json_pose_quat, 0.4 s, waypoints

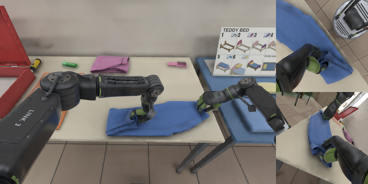R 500 -341 20, 1 20 -98, 1 98 20, 2, tips 18 41 123, 22 60 125, 4 57 125, -13 53 122, -27 54 109. L 434 19 51, 2 74 -67, 2 67 74, 24, tips 15 -27 124, 21 -67 125, 4 -67 126, -12 -65 122, -28 -66 109. Base. Head 0 48. Camera 101 -1 610, 67 0 -74, 0 -100 0
{"right": {"position": [0.500, -0.341, 0.020], "rotation": [0.005, 0.007, 0.995, 0.101], "gripper": 0.002, "thumb": [0.018, 0.041, 0.123], "index": [0.022, 0.060, 0.125], "middle": [0.004, 0.057, 0.125], "ring": [-0.013, 0.053, 0.122], "little": [-0.027, 0.054, 0.109]}, "left": {"position": [0.434, 0.019, 0.051], "rotation": [0.006, 0.012, 0.914, 0.406], "gripper": 0.024, "thumb": [0.015, -0.027, 0.124], "index": [0.021, -0.067, 0.125], "middle": [0.004, -0.067, 0.126], "ring": [-0.012, -0.065, 0.122], "little": [-0.028, -0.066, 0.109]}, "base": [0.000, 0.000, 0.000], "head": [0.001, 0.837]}

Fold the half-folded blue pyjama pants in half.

{"right": {"position": [0.499, -0.343, 0.015], "rotation": [0.003, 0.009, 0.995, 0.096], "gripper": 0.000, "thumb": [0.022, 0.078, 0.101], "index": [0.020, 0.036, 0.115], "middle": [0.005, 0.045, 0.119], "ring": [-0.013, 0.052, 0.122]}, "left": {"position": [0.434, 0.018, 0.050], "gripper": 0.022, "thumb": [0.015, -0.028, 0.124], "index": [0.021, -0.065, 0.126], "middle": [0.004, -0.066, 0.125], "ring": [-0.012, -0.066, 0.122], "little": [-0.028, -0.068, 0.109]}}
